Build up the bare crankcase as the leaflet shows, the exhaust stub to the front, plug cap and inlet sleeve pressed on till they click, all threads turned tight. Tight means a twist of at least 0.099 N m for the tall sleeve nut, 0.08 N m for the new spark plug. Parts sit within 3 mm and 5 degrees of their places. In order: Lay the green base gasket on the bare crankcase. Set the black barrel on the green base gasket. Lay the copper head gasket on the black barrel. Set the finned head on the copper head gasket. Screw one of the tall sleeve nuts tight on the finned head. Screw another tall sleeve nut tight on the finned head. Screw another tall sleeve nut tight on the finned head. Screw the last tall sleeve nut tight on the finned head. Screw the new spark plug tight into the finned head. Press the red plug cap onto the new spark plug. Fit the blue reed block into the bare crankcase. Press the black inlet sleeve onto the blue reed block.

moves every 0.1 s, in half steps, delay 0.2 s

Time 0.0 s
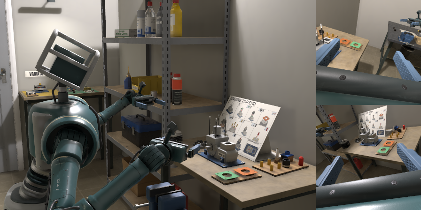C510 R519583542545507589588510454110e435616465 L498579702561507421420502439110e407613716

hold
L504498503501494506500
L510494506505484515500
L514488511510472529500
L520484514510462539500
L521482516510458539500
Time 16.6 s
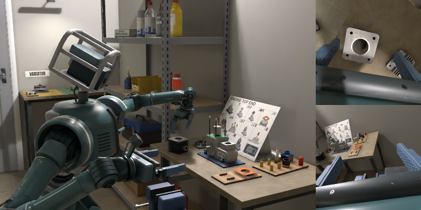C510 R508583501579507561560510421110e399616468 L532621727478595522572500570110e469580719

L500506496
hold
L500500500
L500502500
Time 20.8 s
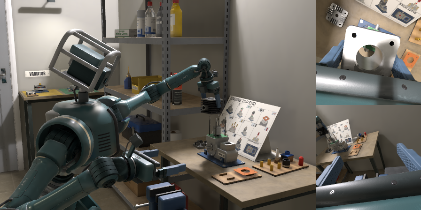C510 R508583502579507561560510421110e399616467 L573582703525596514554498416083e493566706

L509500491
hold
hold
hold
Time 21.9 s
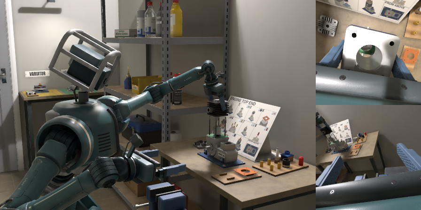C510 R508583502579507561560510421110e399616467 L578584700529595513542500409083e496566703

L499500498
L500502500
L500504500
L499504498
L499504498
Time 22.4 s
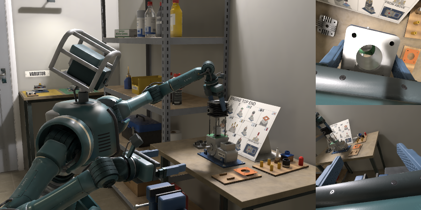C510 R508583502579507561560510421110e399616467 L578585700529595513542500409083e496567703

L497502499
hold
hold
hold
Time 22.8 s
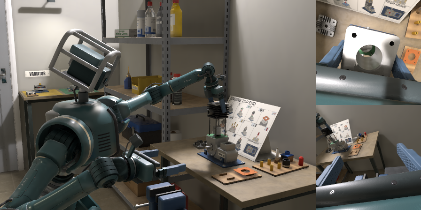C510 R508583502579507561560510421110e399616467 L578587700529595513542500409083e495567704

L499512498
L499532498
L497546499
L497546499500502500500
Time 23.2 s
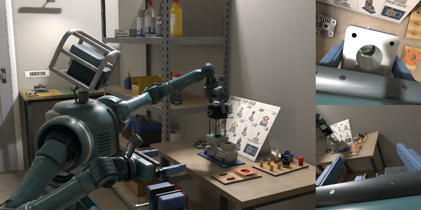C510 R508583502579507561560510421110e399616468 L578588699529595513542500409083e495568704

L497548499
L497546499
L497544499
L499540498
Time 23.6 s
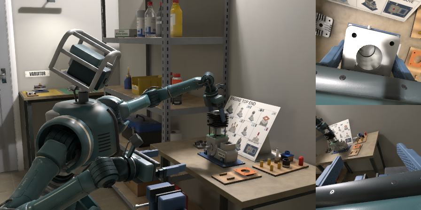C510 R508583502579507561560510421110e399616468 L578599699529595513541500409083e493572707

L499528498
L497516499
hold
hold
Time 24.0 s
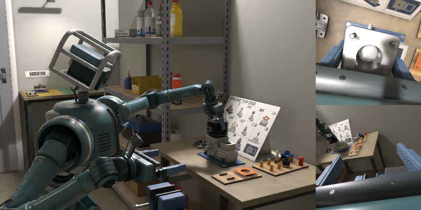C510 R508583502579507561560510421110e399616468 L578609699529595513541500409083e491575708

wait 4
L499492498
hold
hold
hold
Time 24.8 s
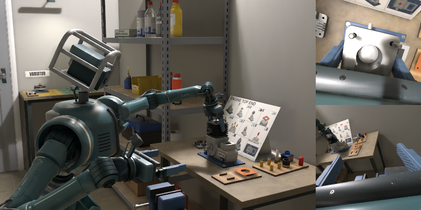C510 R508583502579507561560510421110e399616468 L578610699529595513541500409083e491576709

L500498500500500500519
hold
hold
hold
hold
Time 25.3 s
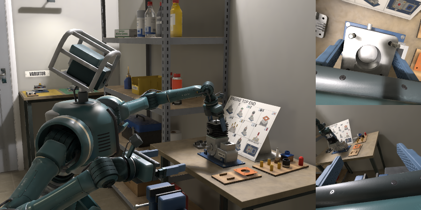C510 R508583501579507561560510421110e399616467 L578610699529595513541500409099e491575708

hold
L495490498
L491472495
L485448492
L479430490e497476499
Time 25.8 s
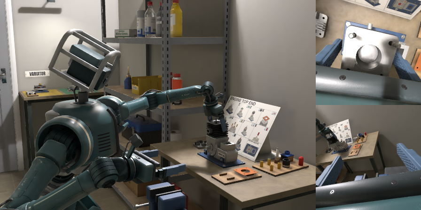C510 R508583502579507561560510421110e399616468 L578609699529595513541500409102e491575709

L474418484501500497497
L470410475504500494500
L471426454505500491500
L476458425505500488500
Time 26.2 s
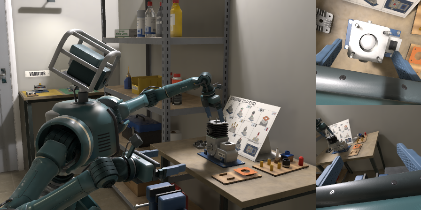C510 R508583501579507561560510421110e399616468 L573595697530595513541500409099e490571709

L489496405505500488500
L505526402505500488500
L521546403505500488500
L530556407505500488500
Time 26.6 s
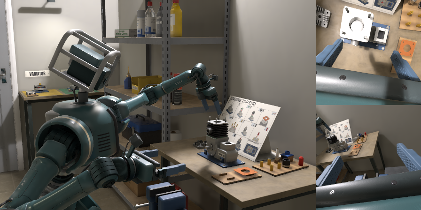C510 R508583501579507561560510421110e399616467 L569585682538591517541500409099e491569708

L535560413505500487500e538502468
L538564419505500487500
L539568425505500487500
L540576427505502488500
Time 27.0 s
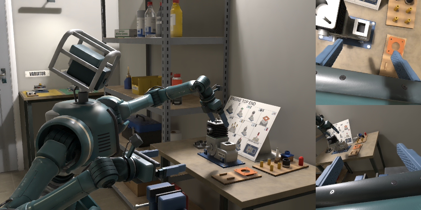C510 R508583501579507561560510421110e399616467 L575597662546586521542500409099e499570702

L541578433505502488500
L540580436505500487500
L539580443505500487500
L537582448505502488500
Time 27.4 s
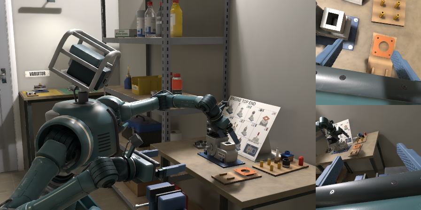C510 R508583501579507561560510421110e399616467 L585614645554580525541500409099e510576690

L530570461504502489500
L523554473503500492500
L514534487502500495500
hold
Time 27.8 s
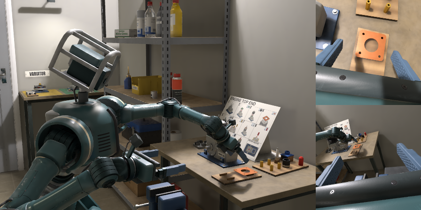C510 R508583501579507561560510421110e399616467 L591629636560575527541500409099e515581682

L502502499
hold
hold
hold
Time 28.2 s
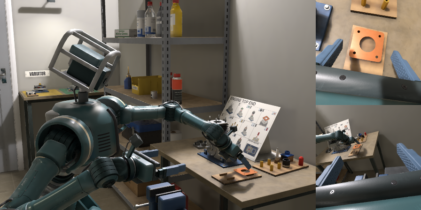C510 R508583502579507561560510421110e399616467 L593634634562574528541500409099e516584680

hold
L501502502
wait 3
L506510504
L515522508500498500492e505502491
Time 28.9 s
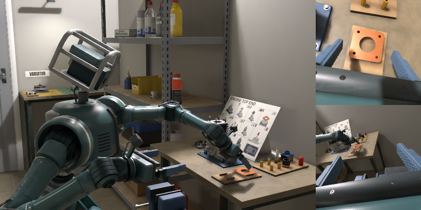C510 R508583501579507561560510421110e399616468 L593634634562574528541500409099e516584680

L521532510
L522532509
L520530508
L517522507
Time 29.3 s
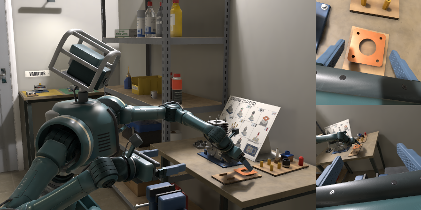C510 R508583501579507561560510421110e399616468 L596638635561574528542500409091e517584678

L509512505
hold
hold
L500498500500500500486
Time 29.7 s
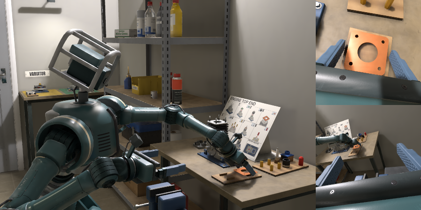C510 R508583501579507561560510421110e399616468 L600643637561574528542500409091e518587677

hold
hold
L500500500
hold
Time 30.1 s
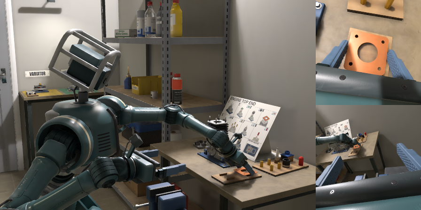C510 R508583501579507561560510421110e399616468 L599643637561574528542500409080e518587677

L500500500500500500497
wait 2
L499480503
L498454505
L495426518
L492412533
L487406551
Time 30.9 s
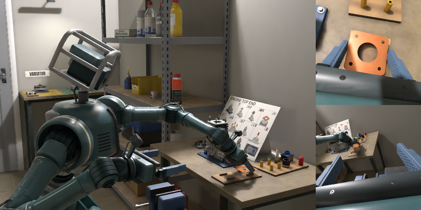C510 R508583501579507561560510421110e399616468 L599638638561574528542500409079e517585678

L483408562
L482410567e465460551
L482412571
L481414574
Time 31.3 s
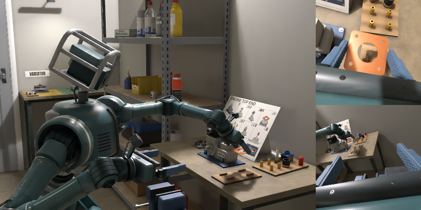C510 R508583501579507561561510421110e399616468 L597619647561574528542500409079e512578687

L481418574
L479422579
L476428583
L469444591
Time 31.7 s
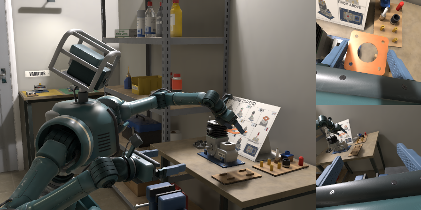C510 R508583501579507561561510421110e399616468 L592600663561574528542500409079e503572697

L464464598
L462486599
L464504594500498500500
L470514575
